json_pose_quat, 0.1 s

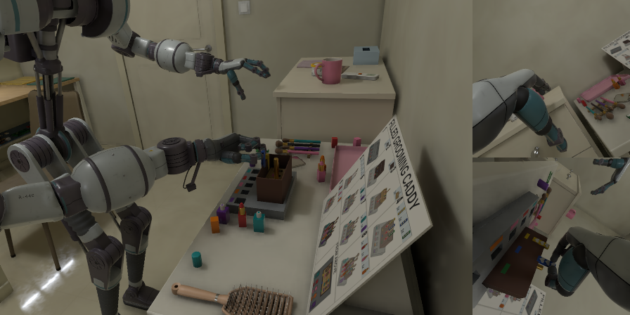R 658 -1 140, 100 -6 -4, 6 100 7, 1, tips 24 42 133, 27 72 135, 9 56 78. L 491 498 206, 67 -6 -74, -74 7 -67, 119, tips 22 14 152, 30 -130 154, 6 -130 154. Base. Camera 864 -794 528, -31 84 -44, 95 31 -7
{"right": {"position": [0.658, -0.001, 0.140], "rotation": [0.691, 0.045, 0.721, 0.004], "gripper": 0.001, "thumb": [0.024, 0.042, 0.133], "index": [0.027, 0.072, 0.135], "middle": [0.009, 0.056, 0.078]}, "left": {"position": [0.491, 0.498, 0.206], "rotation": [0.243, -0.629, 0.690, -0.265], "gripper": 0.119, "thumb": [0.022, 0.014, 0.152], "index": [0.030, -0.130, 0.154], "middle": [0.006, -0.130, 0.154]}, "base": [0.000, 0.000, 0.000]}

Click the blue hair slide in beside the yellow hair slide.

{"right": {"position": [0.658, -0.001, 0.134], "rotation": [0.691, 0.046, 0.721, 0.003], "gripper": 0.000, "thumb": [0.025, 0.047, 0.131], "index": [0.028, 0.067, 0.133], "middle": [0.009, 0.056, 0.079]}}
